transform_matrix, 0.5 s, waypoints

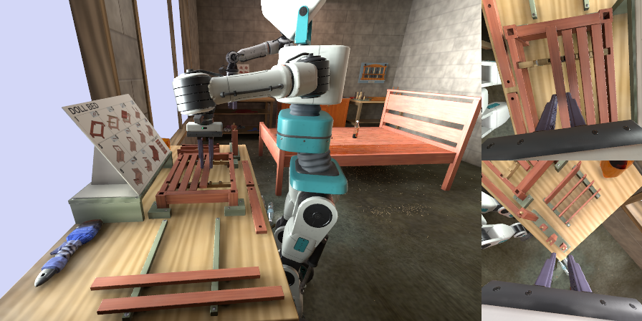R 419 -380 254, 0 0 -100, 80 -60 0, 30. L 399 128 93, 0 2 -100, 96 27 0, 23. Base. Camera 99 896 425, 19 -91 -36, -98 -21 1
right matrix: 0.597 0.802 0.004 0.419 0.802 -0.597 -0.001 -0.380 0.001 0.004 -1.000 0.254; gripper: 0.030
left matrix: -0.272 0.962 -0.004 0.399 0.962 0.272 0.022 0.128 0.022 0.002 -1.000 0.093; gripper: 0.023
base: 0.000 0.000 0.000

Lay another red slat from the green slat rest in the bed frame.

left matrix: -0.271 0.963 0.001 0.399 0.962 0.271 0.016 0.123 0.015 0.005 -1.000 0.085; gripper: 0.000
